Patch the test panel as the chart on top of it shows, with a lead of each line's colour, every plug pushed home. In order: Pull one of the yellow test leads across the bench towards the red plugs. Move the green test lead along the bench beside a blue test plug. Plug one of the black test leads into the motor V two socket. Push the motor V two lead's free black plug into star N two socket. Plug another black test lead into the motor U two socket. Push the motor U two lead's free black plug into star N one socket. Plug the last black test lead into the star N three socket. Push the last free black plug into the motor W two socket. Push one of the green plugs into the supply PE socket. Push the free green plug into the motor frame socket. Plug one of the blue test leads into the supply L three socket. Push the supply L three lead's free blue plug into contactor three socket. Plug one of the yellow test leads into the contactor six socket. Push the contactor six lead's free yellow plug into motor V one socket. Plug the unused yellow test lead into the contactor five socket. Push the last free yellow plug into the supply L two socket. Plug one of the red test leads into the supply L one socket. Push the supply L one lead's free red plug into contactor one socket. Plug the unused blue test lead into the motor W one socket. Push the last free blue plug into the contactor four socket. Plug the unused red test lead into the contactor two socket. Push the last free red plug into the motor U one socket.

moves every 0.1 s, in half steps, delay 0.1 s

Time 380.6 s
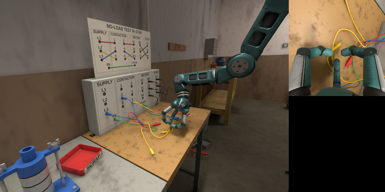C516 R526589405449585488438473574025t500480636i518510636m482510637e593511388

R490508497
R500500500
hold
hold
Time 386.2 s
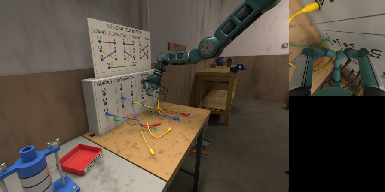C516 R503557472459574554513446583007t500487637i506503633m487508637e576493411

R491500505
R495500503
R495500503
R495498503
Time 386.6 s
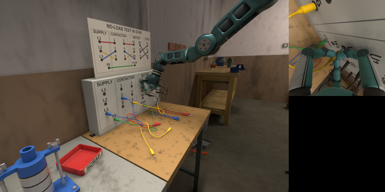C516 R502557474459574554511446583006t500487637i506503633m487508637e573490413

Ri499500500m507496495
Rt500505497i498499499m508495494
Rt500503497i499500500m506496495
hold
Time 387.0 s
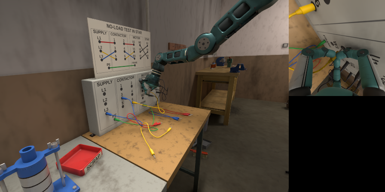C516 R501557474459574554511445583006t500487637i505503633m487508637e573489413

Ri500501501
Rt500504498
hold
hold
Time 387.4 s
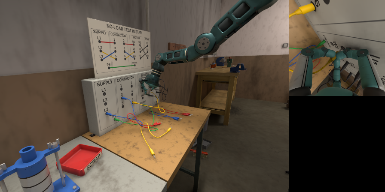C516 R501557474459574554511445583006t500487636i506503633m487508637e573489413

R502500498
R503498496
R503498494
R499496494
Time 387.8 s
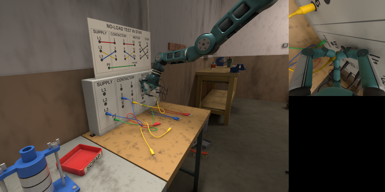C516 R501557474459574554511446583006t500487637i506503633m487508637e573490412

R497496495
R496496499
R496498501
R495500503
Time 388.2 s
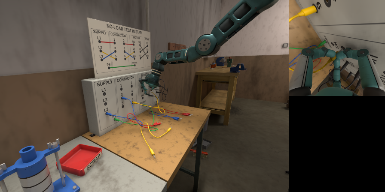C516 R501556473459574554511445583006t500487637i506503633m487508637e573490412

hold
R497500504
hold
hold
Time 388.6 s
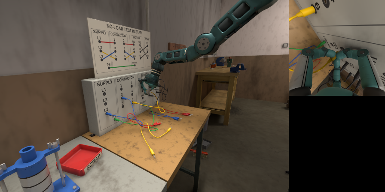C516 R500556473459574554511445583006t500487637i506503633m487508637e572489413

hold
Ri499500500
hold
R500500500502498502500t500505497i498499499m508496495
R500502502505490507500t500508494i494497495m512493491
R501504504509482511500t500511492i491495492m515491488
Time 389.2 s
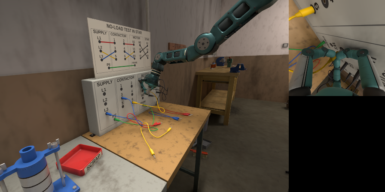C516 R500556474458573554511445583006t500487637i505503633m487508637e572489413

R503504505514482518500i492496494
R502500500519488525500i495498497m516491487
R502500498521490527500i496499499
R500498498522490529500i497499499
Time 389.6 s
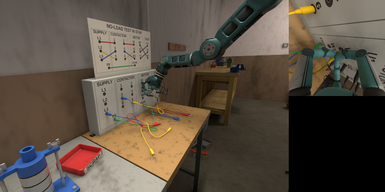C516 R500556474443560556510438578003t500487637i502501630m487508637e578495410

R500498498520490529500
R500498498517492525500
R500498500507498509500
R498498500497502495500t500511491i496499499m516490486
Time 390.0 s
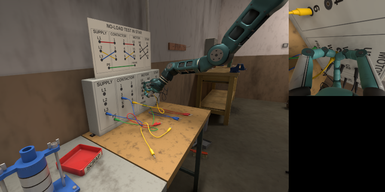C516 R500556474430542558517431570004t500487637i503502631m487508638e585501406

R498498500495502491500t500512490i495498498m517489484
Rt500514489i494497497m519488482
Rt500513489i495498497m518488483
Rt500512490i497499499m516489485
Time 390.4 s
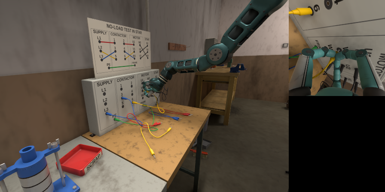C516 R500556474433546558516432572004t500487637i503502631m487508638e585501406

Ri497499500m516489485
Ri497499500m516489485
Rt500513489i495498498m518488483
R500498500t500514488i493497496m519487481
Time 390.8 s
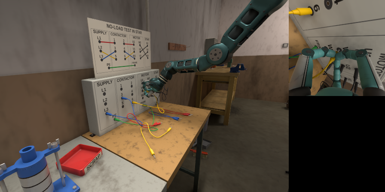C516 R500556474433546558516432572004t500487637i503502631m487508638e584501406

R500496500i493497496m519487480
R498496500i493497496m519487480
Rt500515487i492497496m520486479
Rt500517485i490495494m522485476
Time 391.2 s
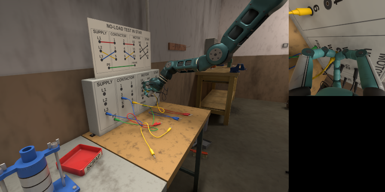C516 R500555474433546558515432572004t500487637i503502631m487508638e584501406

R496498501t499519483i488494492m524484473
R495500503t499520481i487494490m525483471
R495500503i488494491m525483471
R495500503i489495492m525483471
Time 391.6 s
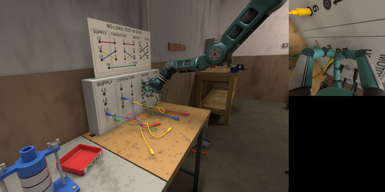C516 R499556475433546558515432572004t500487638i502501631m487508638e584500407

R495498503i489495494m525483471
R494496503i490495495m525483471
R494496503i491496496m525483471
Rt499520480i491496496m525483470
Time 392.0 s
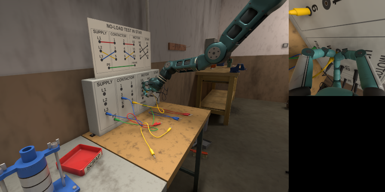C516 R498556475433546558515432572003t500487638i501501630m487508638e583499408

Ri492496496m525482470
Ri492497497m525482470
Rt499521479i492497497m525482469
Rt499521479i493497498m525482470
Rt499521479i493497498m525482469
Rt499517485i495498499m521485478
Rt500506496i498499500m508494494
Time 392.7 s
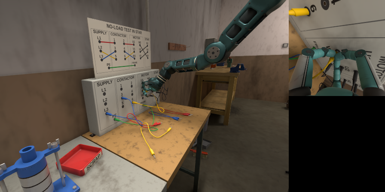C516 R498555475433546558515432572003t500487638i501501630m487508638e583499408

Rt500499500i500500499m499500500
Ri501501500
Rt500498500i502501500m498501500
Rt500497500i503502501m497502500
Rt500494500i507504502m495503500
Rt500496499i510506504m497502499
Ri510506504m500500499
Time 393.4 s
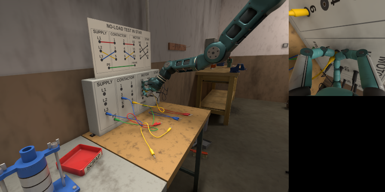C516 R498555475433546558516432572011t500483638i504503631m484509638e583499408

Rt500501499i507504504m502499499
R502500498t500501499i504502502
R504502499500502502500
R506504497501502506500i502501501
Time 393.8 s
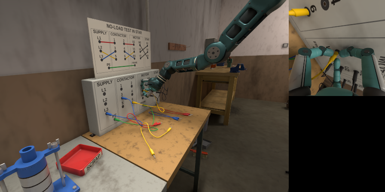C516 R498555475433546558515432572019t500481637i514508635m484509637e583499408

R515506492504502515500
R524510487505504519500t500503500i498499501m503499500
R526512485505504519500t500505500i496498500m504497500
R520506489506504515500t500505500
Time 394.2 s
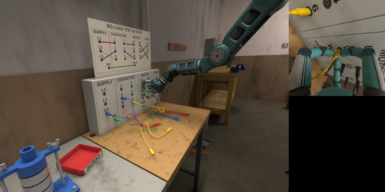C516 R501557474431539560523432570019t500482637i515509636m484509637e587503404

R511504495t500505500i495497500m505497500
R504502499t500504500m505497500
Rt500504500i496498500m505497500
Rt500505500i495497500m505497500
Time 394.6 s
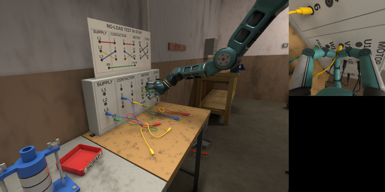C516 R504557473429533563528432568006t500489637i510506637m490506637e591506401

R495500503t500505500m505497500
R491500505t500501500i495497500m505497499
R487498508t500500499i495497499m502499499
R484498514t500501499i499499499m502499498
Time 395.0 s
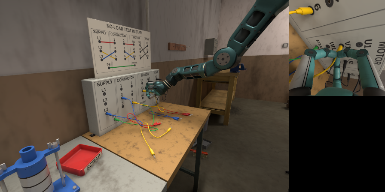C516 R503557472429533563528432568000t500491637i507504638m493504638e590506402

R480498515t500509495i491495492m511494491
R477498517t500515489i483490483m519489482
R475498519t500519485i478487477m524486475
R478500515
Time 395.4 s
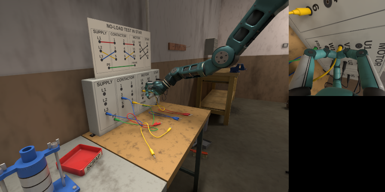C516 R501557474429533562528432568000t500494635i505503634m494504635e588503404

R482498516t500516487m523487478
hold
R482500516
hold
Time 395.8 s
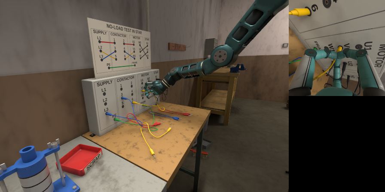C516 R501557474429533562528432568000t500494634i505503634m494504635e587503404

hold
hold
R484500514
R495500507
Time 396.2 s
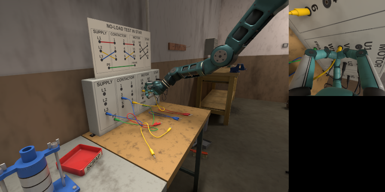C516 R501557474429533562528432568000t500494634i505503634m494504635e587503404

R506502499i479488479
R511504493t500509492i486492486m516491486
R511502493t500496498i500500496m501499496
R511502493t500487501i511507501m490506501
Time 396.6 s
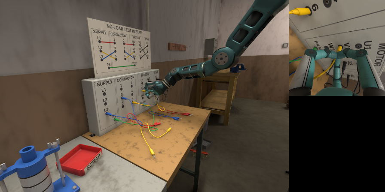C516 R502557473429533563528432568000t500492635i505503635m493504635e590505402

R511504493t500486501i513508501m488507501
R511504491t500488502i511506503m488507502
R509498493t500496501m494503501
R514492490m499501500
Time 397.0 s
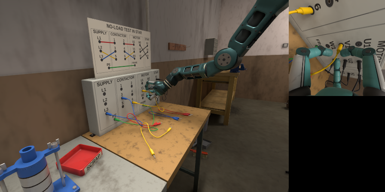C516 R504557472429533563528432568025t500478636i517510636m482511637e591506401

R518480486498500500500t500502500
R525470479493502491500m501499500
R530462476486506482500
R532458476483508475500
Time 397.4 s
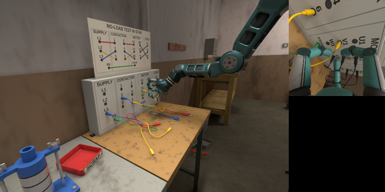C516 R510552468433540562525434571024t500479637i518510637m482510636e596510395

R533458478481508473500
R533460478481508473500
R529462480483508475500
R518476486488506484500
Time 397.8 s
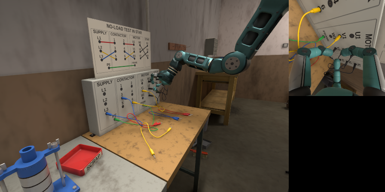C516 R517544463445559559518439577024t500480637i518510637m482510637e596510395

R507490495
hold
hold
hold
R509486481498508500500
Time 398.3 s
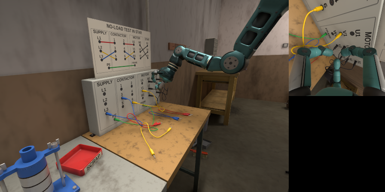C516 R518543463448562558517441579024t500480637i518510637m482510637e595510395

R520474460496518499500
R521472434490536499500
R517478418486550498500
R511486409484558500500
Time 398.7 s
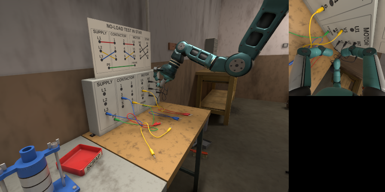C516 R522538451462566565535445576024t500480637i518510637m482510637e597512387

R507494408484560502500
R504500410483560504500
R504502412483560504500
R502504411485560506500
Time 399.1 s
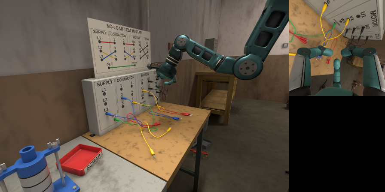C516 R524538435486572567561453563024t500480637i518510637m482510637e597514381

R500504411485562508500
R500508411484562510500
R502510415486562512500
R501514419488562514500
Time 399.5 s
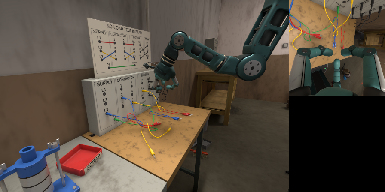C516 R525539416509579561586463535024t500480637i518510637m482510637e594513375

R500516425490560515500
R500516441492550511500
R501516462495536509500
R500510482497520506500
